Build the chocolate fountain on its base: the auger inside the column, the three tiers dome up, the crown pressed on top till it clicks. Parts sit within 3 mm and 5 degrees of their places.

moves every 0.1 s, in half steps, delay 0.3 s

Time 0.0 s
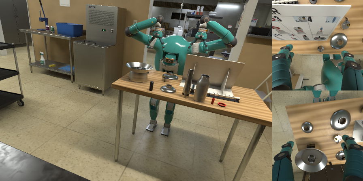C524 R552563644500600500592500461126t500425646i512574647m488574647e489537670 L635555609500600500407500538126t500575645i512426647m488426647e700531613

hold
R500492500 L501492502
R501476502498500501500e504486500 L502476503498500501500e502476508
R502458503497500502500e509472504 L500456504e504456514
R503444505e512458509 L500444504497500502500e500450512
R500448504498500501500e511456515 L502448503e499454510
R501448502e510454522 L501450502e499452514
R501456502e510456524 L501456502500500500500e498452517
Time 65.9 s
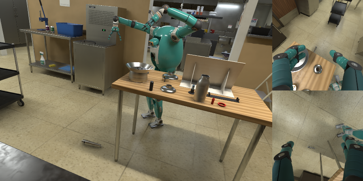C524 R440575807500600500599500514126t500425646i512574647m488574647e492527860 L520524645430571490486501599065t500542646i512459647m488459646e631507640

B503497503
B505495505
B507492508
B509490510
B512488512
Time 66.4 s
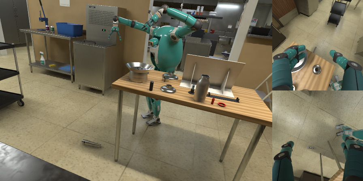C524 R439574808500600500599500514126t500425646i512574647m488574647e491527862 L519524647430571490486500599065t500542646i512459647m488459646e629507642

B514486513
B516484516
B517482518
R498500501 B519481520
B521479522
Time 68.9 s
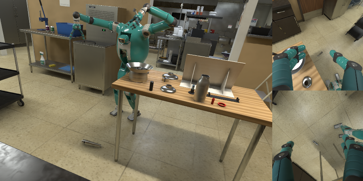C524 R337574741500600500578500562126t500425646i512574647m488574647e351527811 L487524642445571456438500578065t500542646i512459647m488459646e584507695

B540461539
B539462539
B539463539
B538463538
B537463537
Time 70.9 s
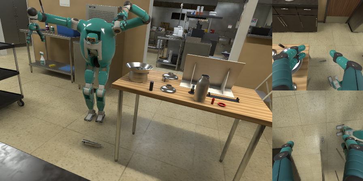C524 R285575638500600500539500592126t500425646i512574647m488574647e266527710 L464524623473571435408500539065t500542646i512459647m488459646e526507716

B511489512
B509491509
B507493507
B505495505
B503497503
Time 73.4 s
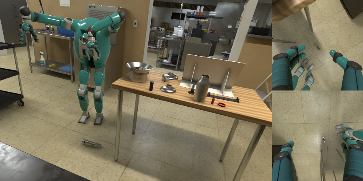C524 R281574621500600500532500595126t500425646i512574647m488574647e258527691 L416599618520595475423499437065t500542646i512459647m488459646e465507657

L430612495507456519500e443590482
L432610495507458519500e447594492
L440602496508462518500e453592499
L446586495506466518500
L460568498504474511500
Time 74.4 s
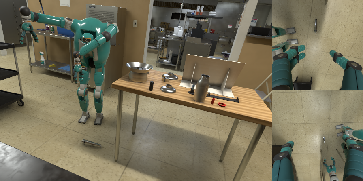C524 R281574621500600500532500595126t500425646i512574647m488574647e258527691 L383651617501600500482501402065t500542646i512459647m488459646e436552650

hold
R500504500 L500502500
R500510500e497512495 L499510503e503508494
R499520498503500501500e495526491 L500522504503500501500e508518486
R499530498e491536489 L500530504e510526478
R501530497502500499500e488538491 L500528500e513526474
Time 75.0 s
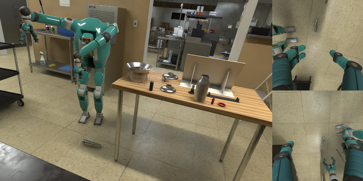C524 R281575621500600500532500595126t500425646i512574647m488574647e258528691 L383652617500600500483500401065t500542646i512459647m488459646e436552650

R500534500e486544492 L501532502500500500500e515532470
R501538502e486550492 L501538502e514540469
R500542500e486554492 L500544500e513546471
R500544500e487554494 L499546498500500500500e511550475
R500546500e490554494 L500546500e510552478
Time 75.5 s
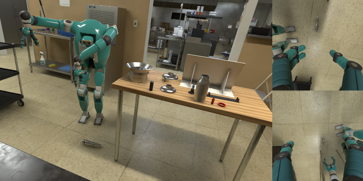C524 R281585621500600502532498595126t500425646i512574647m488574647e254540688 L383662618500600502483502402065t500542646i512459647m488459646e439562643

R498542501e493550495 L501542497e511548480
R498536501e493546495 L499536498e510544482
R501534502e495544496 L500534500e510544485
R501536502e495544496 L500536500e509544488
R500536500e495544496 L501536497e507544489
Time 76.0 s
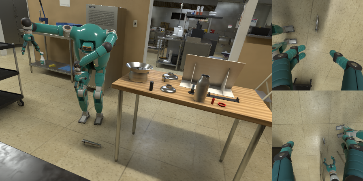C524 R281597621500600502532498595126t500425646i512574647m488574647e251554687 L383674618500600502483502401065t500542646i512459647m488459646e442576637

R500534500e497542495 L499534498e507542489
R500534500e498544497 L500536500e508544490
R500540500498500501500e496544498 L500540500e507546491
R500538500e496544498 L499538498e507546491
R500540500e498546497 L499540498498500501500e508548493
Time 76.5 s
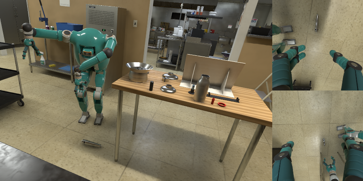C524 R281607621500600502532498595126t500425646i512574647m488574647e250566686 L383684618500600502483502401065t500542646i512459647m488459646e445588634

R500538500e498544497 L501538497e506546494
R500540500e498540497 L502540499e504544495
R500538500e499538498 L500538500e502544496
R500536500e499536498 L498536501e502542496
R500536500e499536498 L500536500e502542496
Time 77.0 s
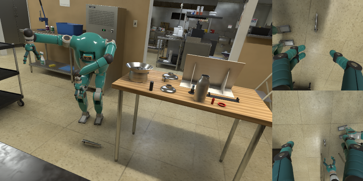C524 R282616621500600501532499595126t500425646i512574647m488574647e249576686 L383694618500600501483501401065t500542646i512459647m488459646e446598632

R500534500e499534498 L500534500e504540495
R500536500e499536498 L502536499e503542494
R500540500e498542497 L501542497e503548494
R500546500e496546498 L499546498e501552495
R499544498e496542498 L498542501e504550495
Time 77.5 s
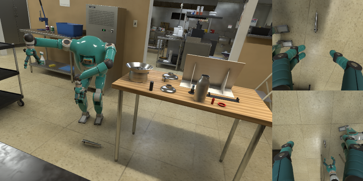C524 R281626621500600501532499595126t500425646i512574647m488574647e249586685 L383703618500600501483501401065t500542646i512459647m488459646e447609631

R499540498e498540497 L498538501e504548495
R502538499e498538497 L500538500e503546494
R500542500e496540498 L502544499e503548494
R500540500e496540498 L502542499e505550493
R500542500e496540498 L500542500e505552493
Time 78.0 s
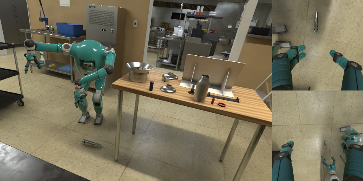C524 R281637621500600501532499595126t500425646i512574647m488574647e248597685 L383715617500600501483501401065t500542646i512459647m488459646e448622630

R500542500e496542498 L500542500e505552493
R500544500e496542498 L500542500e505552493
R500542500e496538498 L500542500e504552491
R500540500e496540498 L500540500e506552490
R500540500e496540498 L500540500e506554490
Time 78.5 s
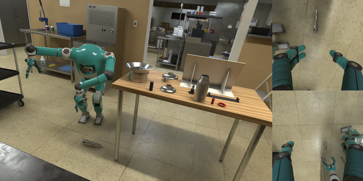C524 R281649621500600501532499595126t500425646i512574647m488574647e247608684 L383726617500600501483501401065t500542646i512459647m488459646e450636628

R500544500e496540498 L500544500e504558491
R500542500e496538498 L499542498e504558491
R500540500e496538498 L499540498e506556490
R500540500498500501500e497536499 L500542500e507558491
R500538500e497534499 L500540500e507558491
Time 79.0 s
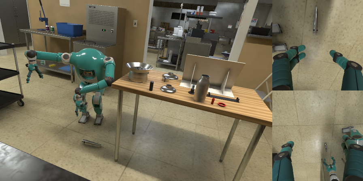C524 R281660621500600501532499595126t500425646i512574647m488574647e246619684 L383737617500600501483501401065t500542646i512459647m488459646e451650625

R500534500e497530499 L500534500e507556491
R500530500e499528498 L500528500e508552490
R501524502e499524498 L500524500e507548491
R501518502e500516500 L499518498497500499500e504538495
R500512500e500508500 L500512500e503526501
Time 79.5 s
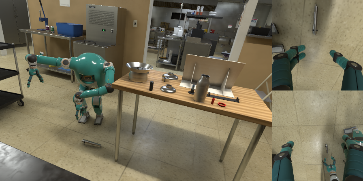C524 R281670621500600500532500595126t500425646i512574647m488574647e245628684 L383748617500600501483501401065t500542646i512459647m488459646e453666623

R500506500e500504500 L500506500e502516503
Re500502500 Le502508503
L500502500
R500502500
hold
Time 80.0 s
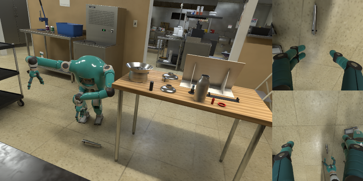C524 R282674621500600500532500595126t500425646i512574647m488574647e245632684 L383752617500600500483500401065t500542646i512459647m488459646e455675622

L500502500
R500510500e498516497 L500510500e503524505
R499526498e499534494 L500526500e505558509
R501542497e498546492 L501542502e506580510
R501548497e497550495 L498550501e504584511
R500546500e497552495 L497548499e502576511
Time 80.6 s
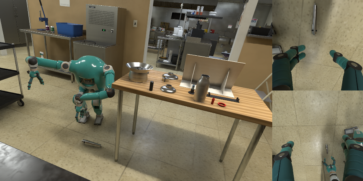C524 R282676621500600500532500595126t500425646i512574647m488574647e245633684 L383753617500600500483500401065t500542646i512459647m488459646e455677623

R500540500e496554493 L499540498e502564508
R501536502e496552493 L500534500e503556505
R499536503e497552495 L500536500e502556508
R499532503e497546495 L500532500e502554511
R500520500e498528497 L500520500e500542512
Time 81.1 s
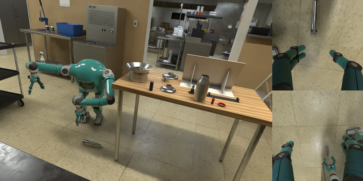C524 R282689621500600500532500595126t500425646i512574647m488574647e244650682 L383766617500600500483500401065t500542646i512459647m488459646e456700626

R500508500e500508500 Le501522509
L500502500
hold
R500500500 L500502500
hold
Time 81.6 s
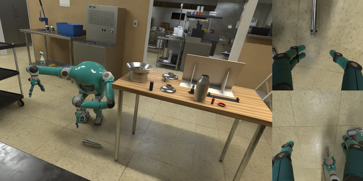C524 R281693621500600500532500595126t500425646i512574647m488574647e244657681 L383771617500600500483500401065t500542646i512459647m488459646e456709628

L512508500
L530520499
L552536497
L572550497
L587560498501502502500
L593566497
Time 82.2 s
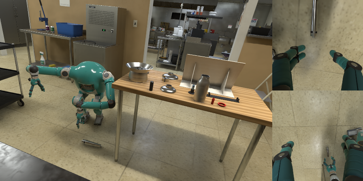C524 R281693621500600500532500595126t500425646i512574647m488574647e243656681 L386773617500600500483500401065t500542646i512459647m488459646e459709629

L597568496
L599568495
L596566495
L593566497e547492533
L577566497e530496524
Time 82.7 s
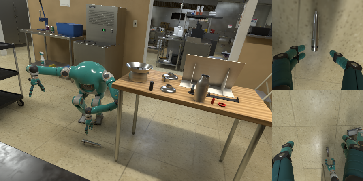C524 R281693621500600500532500595126t500425646i512574647m488574647e243656681 L412791616500600500482500402065t500542646i512459647m488459646e480710640

L555564498
L531562498
L515562498
L504556500
L500546500
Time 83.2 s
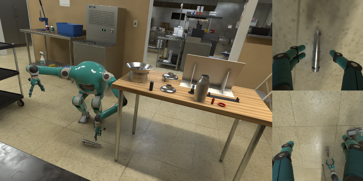C524 R281693621500600500532500595126t500425646i512574647m488574647e243656681 L431807615500600501482501402065t500542646i512459647m488459646e487710646

L500528500
L500510500
L500502500498500501500
L499500498
hold
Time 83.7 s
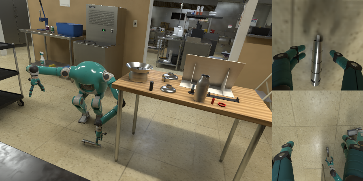C524 R281693621500600500532500595126t500425646i512574647m488574647e243656681 L433820615500600501482501402065t500542646i512459647m488459646e482716648

L499510498
L499526498499502498500
L500536500
L502534499
L500532500
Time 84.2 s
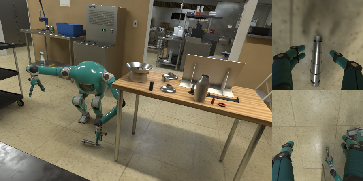C524 R281693621500600500532500595126t500425646i512574647m488574647e243656681 L433821615500600500482500402065t500542646i512459647m488459646e482716648

L499528498
L500518500
L500508500
hold
L500500500
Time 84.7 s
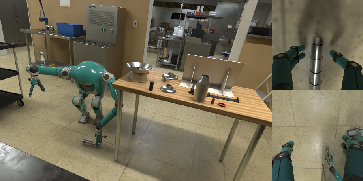C524 R281693621500600500532500595126t500425646i512574647m488574647e243656681 L433830615500600500481500402065t500542646i512459647m488459646e476721649

Lt500498500i500502500m500502500
Lt500495500i500505500m500505500
hold
Lt500495500i500505500m500505500
Lt500495500i500505500m500505500
Lt500495500i500505500m500505500
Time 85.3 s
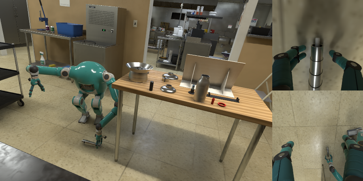C524 R281693621500600500532500595126t500425646i512574647m488574647e243656681 L433831615500600500481500402060t500539646i512462647m488462646e475722649

Lt500495500i500505500m500505500
Lt500495500i500505500m500505500
Lt500494500i500505500m500505500
Lt500494500i500505500m500505500
Lt500494500i500505500m500505500
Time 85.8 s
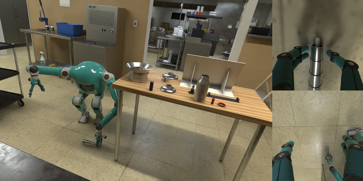C524 R281693621500600500532500595126t500425646i512574647m488574647e243656681 L433831615500600500481500402046t500532646i512469647m488468646e475722649

Lt500494500i500505500m500505500
Lt500494500i500505500m500505500
Lt500497500i500506500m500505500
Lt500497499i500503499m500502500
Lt500493497i500504498m500504498
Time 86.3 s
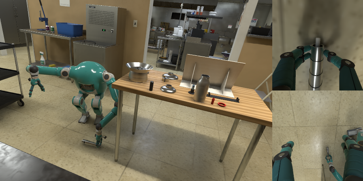C524 R281693621500600500532500595126t500425646i512574647m488574647e243656681 L433831615500600500481500402030t500523646i512476647m488476647e475722649

Lt500490496i500506498m500506498
hold
Lt500491497i500508498m500507498
hold
hold
L497480502
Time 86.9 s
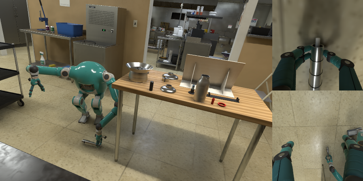C524 R281693621500600500532500595126t500425646i512574647m488574647e243656681 L433831615500600500481500402029t500522645i512476647m488476646e475722649

L492460502
L489448502e525472488
L488442503
L484442505
L480446505
L474448506
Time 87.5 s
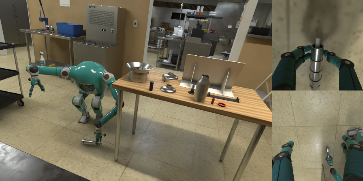C524 R281693621500600500532500595126t500425646i512574647m488574647e243656681 L431822615500600499481499402029t500522645i512476647m488476646e479718648

L471450506
L466452506
L463454508
L461456509m500503500
L457460509
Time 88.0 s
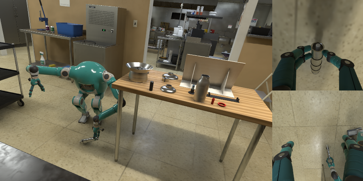C524 R281693621500600500532500595126t500425646i512574647m488574647e243656681 L424807617500600499481499402027t500522645i512476647m488478646e483713645

L454464508
L452466509
L450470510
L448472510e467502480
L448476510i500510497
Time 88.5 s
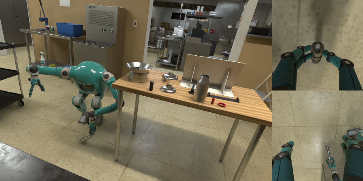C524 R281693621500600500532500595126t500425646i512574647m488574647e243656681 L413797619500600499481499402026t500521645i512476647m488480646e480713642

L449480511t500492498m500503499
L445486513
L442488511
L442492511
L444498512
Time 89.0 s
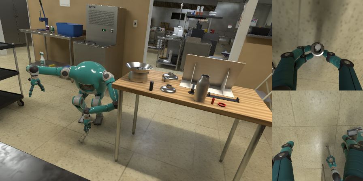C524 R281693621500600500532500595126t500425646i512574647m488574647e243656681 L399791622500600499481499402024t500521645i512476647m488482645e470714638

L450502510
L458504508
L475504505
hold
hold
